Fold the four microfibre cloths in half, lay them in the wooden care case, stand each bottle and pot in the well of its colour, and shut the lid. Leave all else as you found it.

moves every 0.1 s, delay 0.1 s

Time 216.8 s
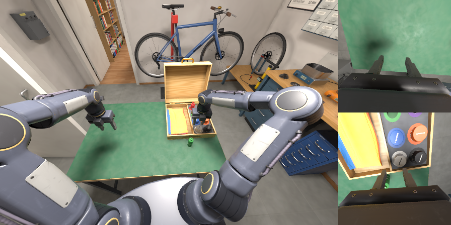C548 R549649356500600501600500498043e589550301 L420631338500600500600500507058e429535270 E488548

R481503464e495491490
R482506466e495493494
R485510473
R490510482
R495506490
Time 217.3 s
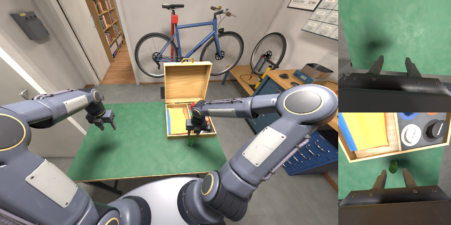C548 R540653340501600500600499498043e587547299 L420631338500600500600500507058e429535270 E488548

R499502496
R500500499
hold
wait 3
R501500499
hold
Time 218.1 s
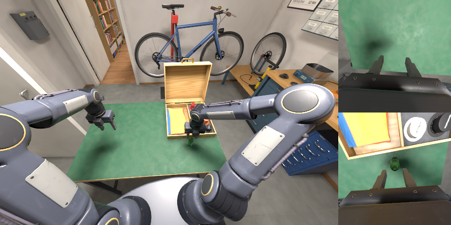C548 R539654338500600500600500498043e587547299 L420631338500600500600500507058e429535270 E488548

hold
hold
R500508500
R500517500
R500522499
R500522499
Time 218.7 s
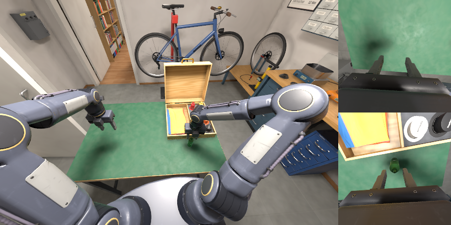C548 R539659338500600500600500498043e587550304 L420631338500600500600500507058e429535270 E488548

R500520499
R500516500
R500511499
R500508499
hold
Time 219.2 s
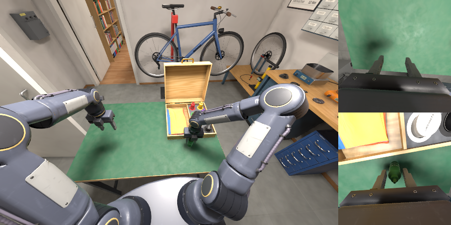C548 R539669338500600500600500498043e586554310 L420631338500600500600500507058e429535269 E488548

hold
hold
R500499499500500501497
hold
hold
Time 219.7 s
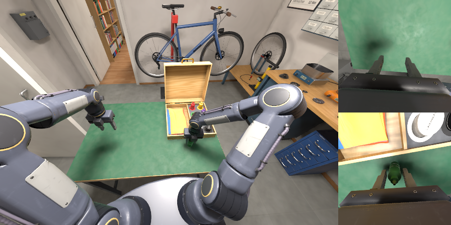C548 R539669338499600500600501498043e587554310 L420631338500600500600500507058e429535270 E488548

hold
R500500500500500500497
hold
R500499499500500500497
hold
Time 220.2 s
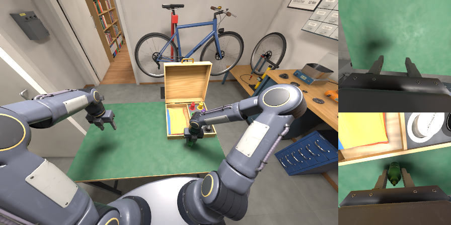C548 R539669339499600500600501498034e587554310 L420631338500600500600500507058e429535269 E488548

R500499499501500500497
hold
R500500499500500500497
hold
hold
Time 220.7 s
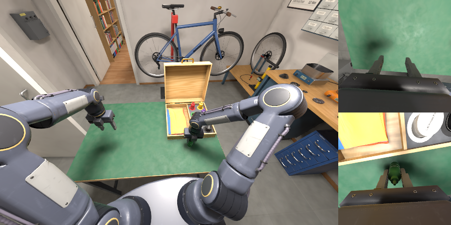C548 R539669339499600500600501498031e587554310 L420631338500600500600500507058e429535270 E488548

hold
R500491499
R500481499e502492488
R500472500500500499500e502488483
R500467501e501486480
R501464507
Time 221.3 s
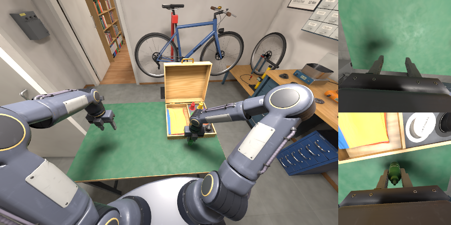C548 R539661339500600500600500498031e587549303 L420631338500600500600500507058e429535270 E488548

R502465515
R504474525
R507485532
R509492537
R510496539
